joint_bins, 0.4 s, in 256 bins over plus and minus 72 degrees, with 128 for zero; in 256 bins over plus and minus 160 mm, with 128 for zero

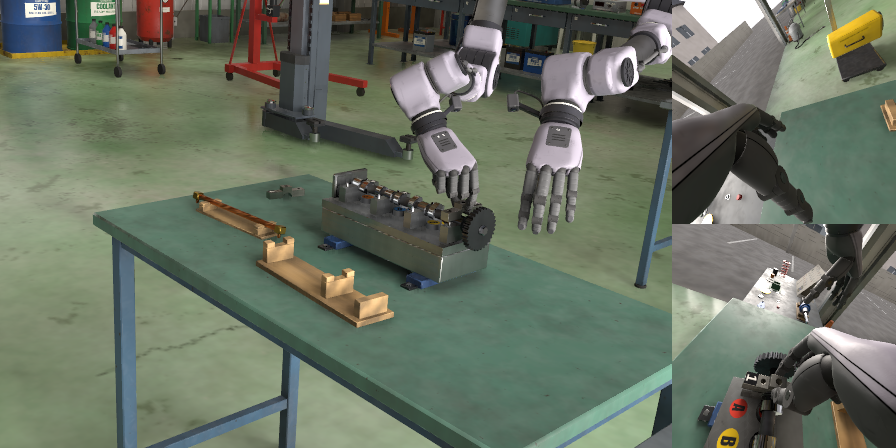R joints 20 4 83 37 -85 -39, 533 -188 152, -17 14 -98, 70 72 -2, 5, tips 15 32 124, 22 59 126, 5 45 63, -12 43 56, -28 40 51. L joints 59 -18 21 157 46 -156, 705 -47 209, 0 0 -100, -100 0 0, 96, tips 15 12 123, 26 -105 124, 5 -106 125, -16 -106 122, -40 -102 103. Torso joints 620. Base. Camera 1997 36 609, -90 -28 -33, -32 95 6

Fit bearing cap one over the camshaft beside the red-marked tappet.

128 128 127 128 129 128 0 127 127 128 128 128 128 128 128 128 128 128 128 128 128 128 128 128 128 128 128 128 255 128 128 128 128 128 128 128 128 128 128 128 128 128 128 128 128 128 128 128
